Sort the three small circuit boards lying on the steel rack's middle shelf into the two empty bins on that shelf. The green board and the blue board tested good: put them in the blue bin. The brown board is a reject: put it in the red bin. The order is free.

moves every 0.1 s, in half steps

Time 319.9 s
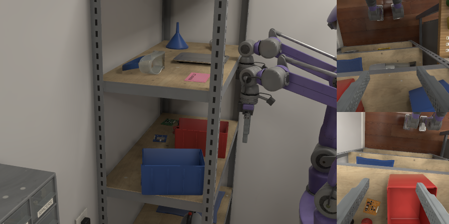C520 R589644689500600500474500403080e677603642 L581657617500600500474500403080e659604549

hold
R500502500 L500502500
Re504488497 Le502488498
R500502500e507476494 L502502500e501476496
Re509468494 L500500500e503468495
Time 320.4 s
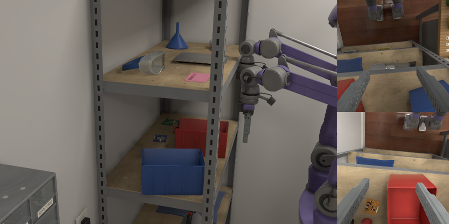C520 R589644689500600500474500403080e678600642 L581657617500600500474500403080e659601549

R498504500e509470494 Le501470496
R500500500e505476497 L498500500e500476498
R502498500e502486498 Le500486498
R502500500
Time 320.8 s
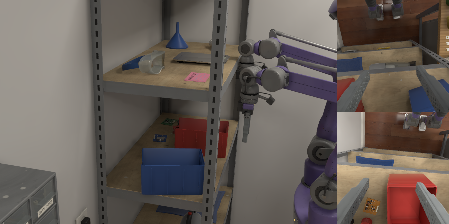C520 R589644690500600500474500403080e679595641 L580657617500600500474500403080e659596548

hold
L502498500
hold
hold
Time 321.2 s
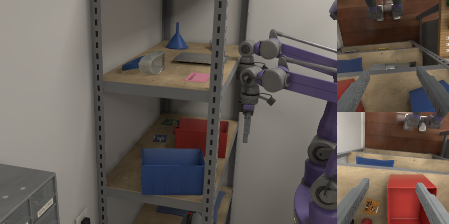C520 R589644689500600500474500403080e679595641 L581657617500600500474500403080e659596548

R498512511500502502500 L504496489
R500524520501502506500 L511490475
R500538533502504510500 L520484459
R499550543505504513500 L524480446
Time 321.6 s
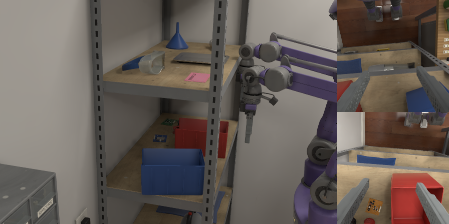C520 R589649694496600501472500404080e680595640 L583655612500600500474500403080e663597546

R493566555505506515500 L529476433
R486576562506508517500 L535472421
R476582564506508517500 L540468414
R468582562507508517500 L539468412
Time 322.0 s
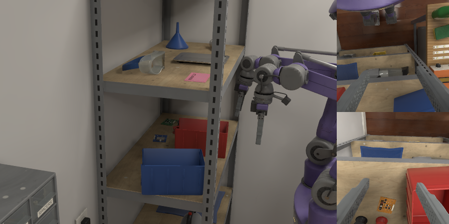C520 R586665706484599505468499405080e677595639 L590649596500600501474501403080e677602542

R452580555507508517500 L536470417
R436576546506510517500 L533472422
R424572538505510515500 L529476431
R417566531504508511500 L527478440
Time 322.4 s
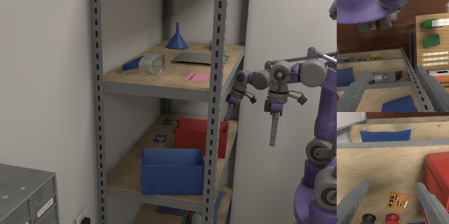C520 R573682716473596510461499408080e667595646 L598643579500600501474501403080e691608548

R409560527504508509500 L521482451
R405552523504508509500 L516486460
R406540521504508507500 L512490471
R410526520503506505500 L510492480
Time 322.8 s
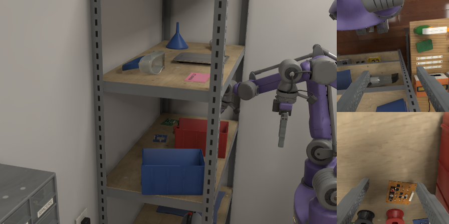C520 R554693722468594515456499410080e652597657 L602640570500600501474500403080e697610557

R418508517502506502500 L506496489
R427494515
R441490512500504498500
R453492508
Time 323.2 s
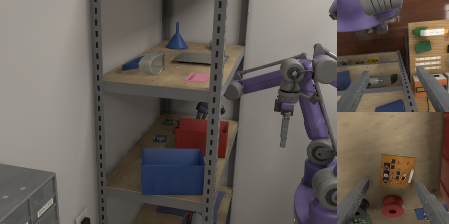C520 R538693725469594516453499412080e641602663 L602640569500600500474500403080e698610558

R468500504500502498500
R482506504
R492506502
hold
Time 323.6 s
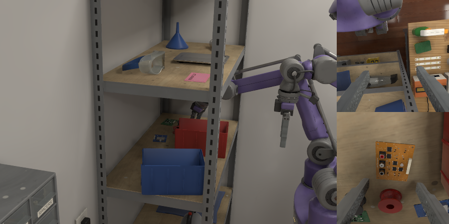C520 R533694726470594516452500412080e637604665 L602640569500600500474500403080e697610558

hold
hold
R502502502
R502506502
R504510499
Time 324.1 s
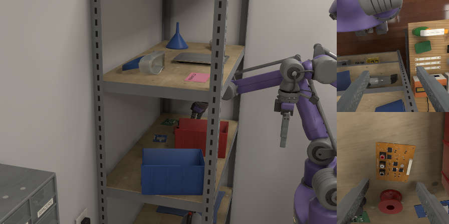C520 R533695726470594516452500412080e637604665 L602640569500600500474500403080e697610558

R504512499
R504510499
R502510502
R500512500500502498500
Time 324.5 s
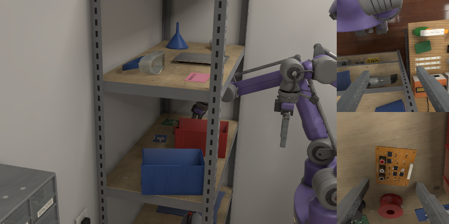C520 R534697726470594516452500412080e637604666 L602640569500600500474500403080e697610558

R500512500
R500510500500500500500
R500510500
R500510500
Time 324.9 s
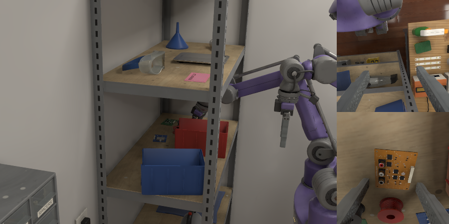C520 R534699726470594517451500413080e636604666 L602640569500600500474500403080e697610558

R500510500
R500510500
R500510500
R500510500
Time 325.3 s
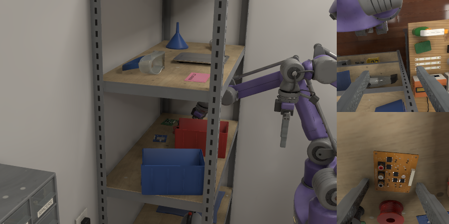C520 R534701726470594517452500413080e635605666 L602639569500600500474500403080e697610558

R500500500
hold
hold
hold
hold
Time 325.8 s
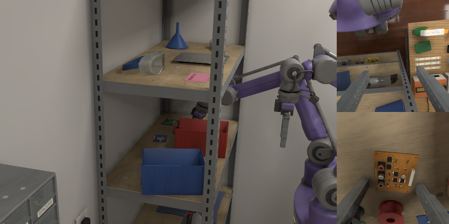C520 R534701726470594517452500413080e635605666 L602640569500600500474500403080e697610558

hold
R498500500500500500474
hold
R500500500
hold
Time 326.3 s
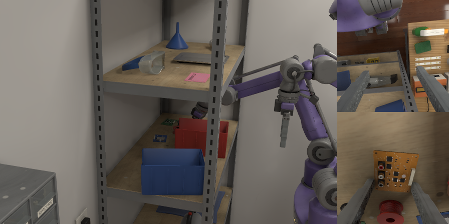C520 R534701726470594517452500413063e635605666 L602640569500600500474500403080e697610558

hold
hold
R500496500
R500488500
R500478500
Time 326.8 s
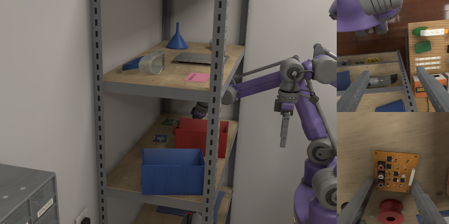C520 R534700726470594517452500413063e635604666 L602640569500600500474500403080e697610558

R500470500
R500472500
R500484500
hold
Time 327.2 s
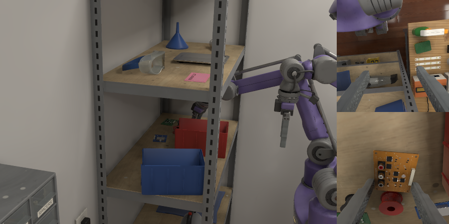C520 R534694726470594517452500413063e637603665 L602640569500600500474500403080e697610558

R500500500
hold
R502496500500500502500
R504488499503498505500
R506476499507498513500
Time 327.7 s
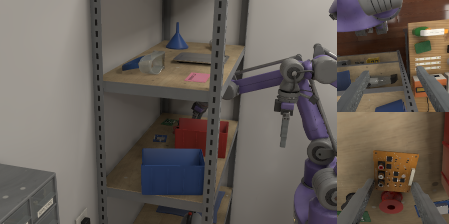C520 R534694726469594517452500412063e638603664 L602640569500600500474500403080e697610558

R510466498508496519500
R514454497511496524500
R514442497514494528500
R515432493517492531500
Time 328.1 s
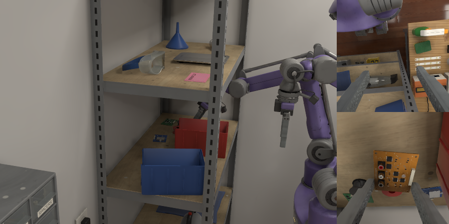C520 R537684725453585523455499411063e649598658 L602640569500600500474500403080e697610558

R514424487517492533500
R513420481517494533500
R509420474517494531500
R505428464516492527500
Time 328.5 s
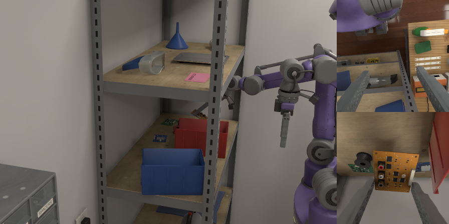C520 R539669722435570529459500409063e664595649 L602640569500600500474500403080e697610558

R501440455513492522500
R496452448509494516500
R490466441506494511500
R487482435505494505500
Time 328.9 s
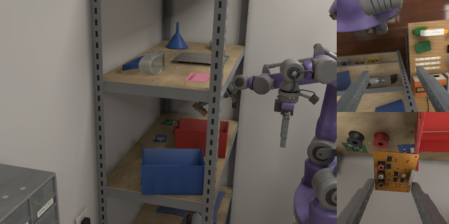C520 R539656710424557531464503407063e675595644 L602640569500600500474500403080e697610558

R485496434502494500500
R482510432499494494500
R481524435496492489500
R478540443494492481500
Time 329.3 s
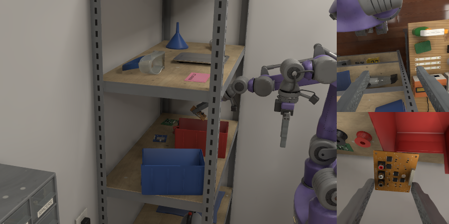C520 R535658696424559528469504405063e677595645 L602640569500600500474500403080e697610558

R478556451493492475500
R480570461490492469500
R482582473489492466500
R484584483489490466500
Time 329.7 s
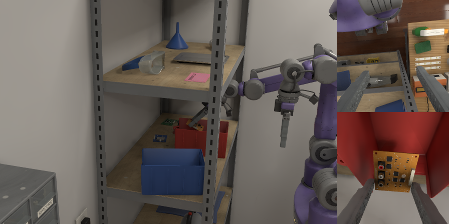C520 R531672688437576519475504403063e665595649 L602640569500600500474500403080e698610558

R486582491489492466500
R487576497489492467500
R489568498490494471500
R491558498493496477500
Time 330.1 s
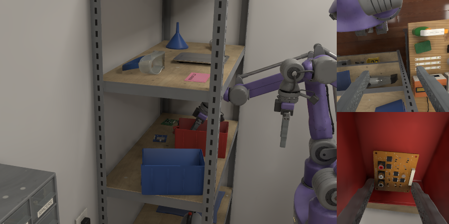C520 R528689686456589510481501402063e649598654 L602640569500600500474500403080e698610558

R493550497494496481500
R496542499495496487500
R498532500498498492500
R500520500499500496511
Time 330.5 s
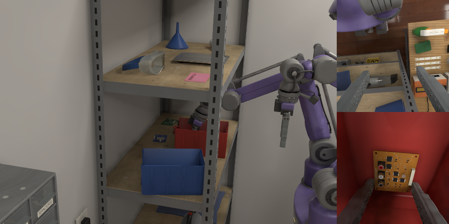C520 R527698686465594506484500401063e640601656 L602640569500600500474500403080e698610558

R500510500500500498500
hold
hold
hold
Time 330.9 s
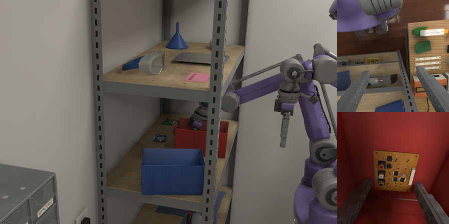C520 R527699686466594506484500401074e639601657 L602640569500600500474500403080e697610558

hold
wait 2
R502484500500500502500
R504468499501502504500
R508454498500504510500
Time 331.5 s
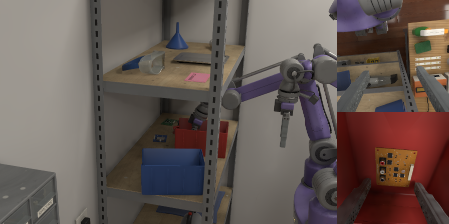C520 R527695686464593506483500402074e641600656 L602640569500600500474500403080e697610558

R512442498502508518500
R518432498503512526500
R518426498502514530500
R514426499502514532500
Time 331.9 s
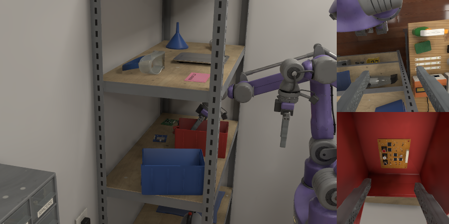C520 R531680685448585512474497403074e656596652 L603640569500600500474500403080e697610558

R509426502502514532460
R502434510502516530460
R498444519501516526460
R494458530502516520460
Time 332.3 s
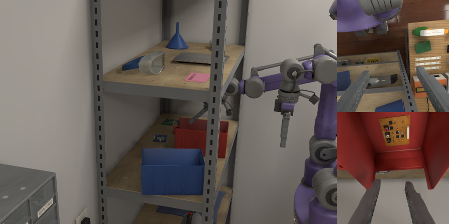C520 R531667688433572520464492407034e668595648 L603640569500600500474500403080e697610558

R490470543502516518460
R486482560499516516500
R485494577498518513500
R484506591498520509500
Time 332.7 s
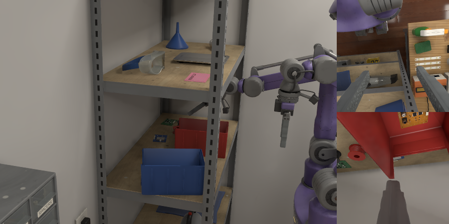C520 R528664702429565528454488412000e667595649 L603640569500600500474500403080e697610558

R483516597497520505500
R482526602496520501500
R480536602496520499500
R478542600495520497500
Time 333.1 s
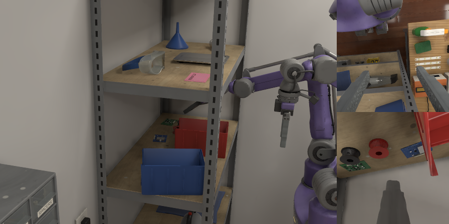C520 R524670724434566536442484420000e654596654 L602640569500600500474500403080e698610558

R477546597497522495500
R474550593496522493500
R472552591496522491500
R469552590495524487500
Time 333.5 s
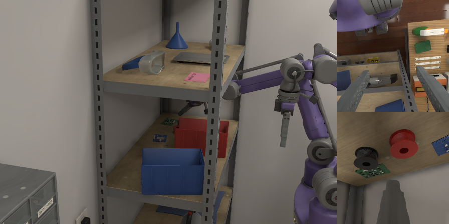C520 R518681744444571544429486431000e639602664 L602640569500600500474500403080e698610558

R467548590495526485500
R464540585495526485500
R465532579495526485500
R469522568497524484500
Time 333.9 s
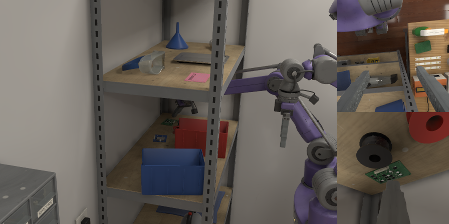C520 R511689762462578549416493447000e622615676 L602640569500600500474500403080e698610558

R473516559497520486500
R477514546498516488500
R483516536498512490500
R488518521501508494500
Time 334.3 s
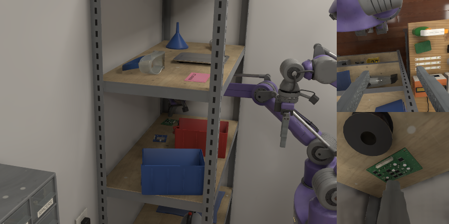C520 R506692771474582551410499456000e611630683 L602640569500600500474500403080e698610558

R494516511502504498500
R496510503500502500500
hold
R500500500
hold
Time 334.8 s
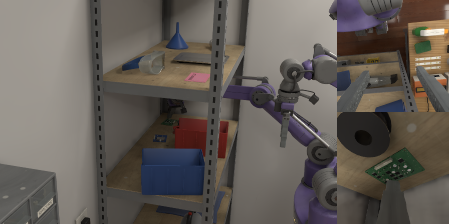C520 R506694772476582552409500458000e609634685 L602640569500600500474500403080e697610558

hold
R500504500
R500510500
R500512500
R500512500
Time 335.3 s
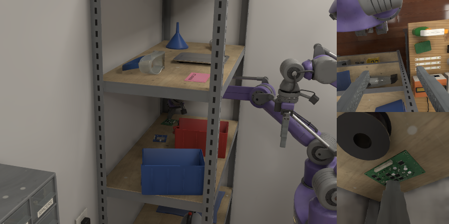C520 R506696772475582552409500458000e609634685 L602640569500600500474500403080e697610558

R500510500
R500510500
R500510500
R500512500
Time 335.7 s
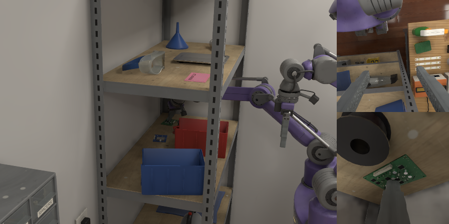C520 R506698772475582552409500458000e609634685 L602640569500600500474500403080e697610558

R500512500
R500500500
hold
hold
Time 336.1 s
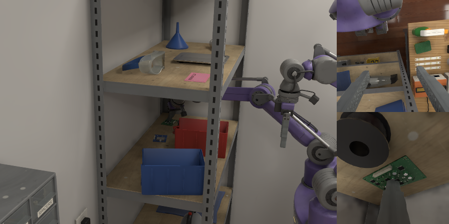C520 R506698772475582552409500458000e609634685 L602640569500600500474500403080e698610558

hold
hold
hold
R504502509
R510502518
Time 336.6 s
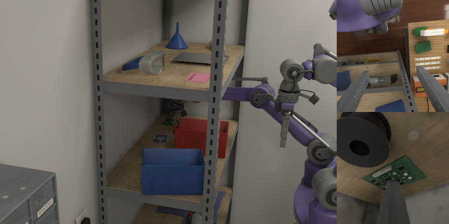C520 R506698772475582552409500458000e609634685 L602640569500600500474500403080e697610558

R520502529
R527502533
R539502531
R550502525
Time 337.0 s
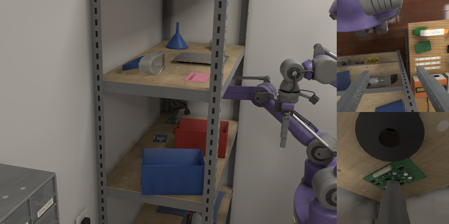C520 R512698779475582552409500458000e612632687 L602640569500600500474500403080e697610558

R560502516
R566502505
R569502496
R567502488500500498500
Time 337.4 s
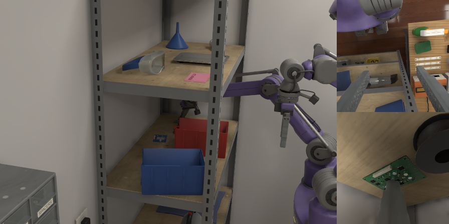C520 R524698780475582552409499458000e620622685 L603640569500600500474500403080e697610558

R560502486
R550502486
R540502488
R529500490
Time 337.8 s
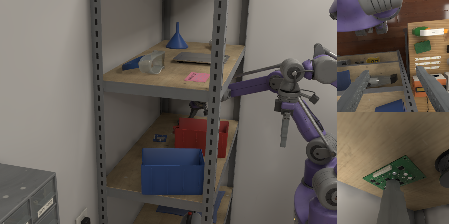C520 R537698777475582552409500458000e627615681 L603640569500600500474500403080e697610558

R515484495
R504468499
R500472500
hold
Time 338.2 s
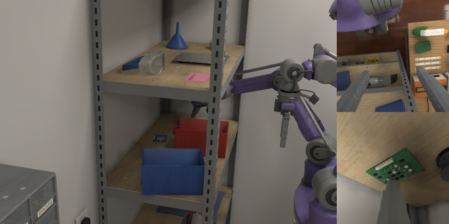C520 R539694776476582552409500458000e629613679 L602639569500600500474500403080e697610558

hold
hold
R500500500498504500540
R500502500494510501540
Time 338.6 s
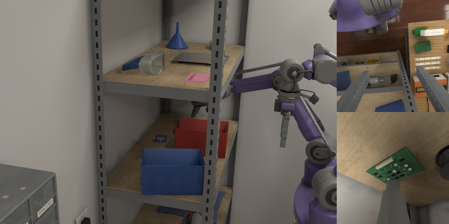C520 R539694776477583551408499460002e629613679 L602640569500600500474500403080e697610558

R500502502490516502540
R499502504486520501540
R501502506484524501540
R501504504482530502540
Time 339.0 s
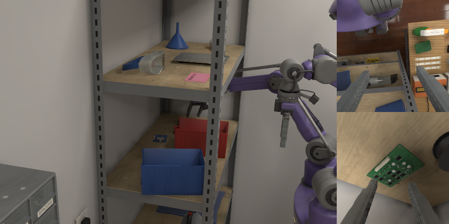C520 R539694777484587546403495475059e626616682 L602640569500600500474500403080e697610558

R501502504482534500528
R499502504484534499500
R501500504484534499500
R500496502484534499500
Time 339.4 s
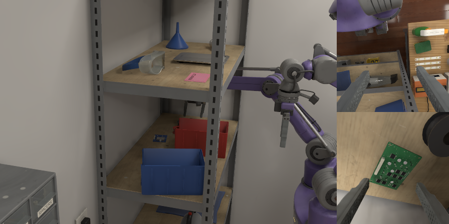C520 R539694778493592538400494498080e621623687 L602640569500600500474500403080e697610558

R502492502485534497500
R502492500489532496500
R502492498491530496500
R501492496491526498500
